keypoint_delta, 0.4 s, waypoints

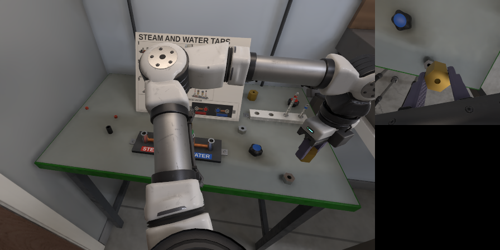R 320 401 290, 1 100 0, 94 -1 34, 36. Base. Head 8 46. Camera 515, 0 72 70, 100 0 0

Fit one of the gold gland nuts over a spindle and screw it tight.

R363447542512501498488501502 B500500500
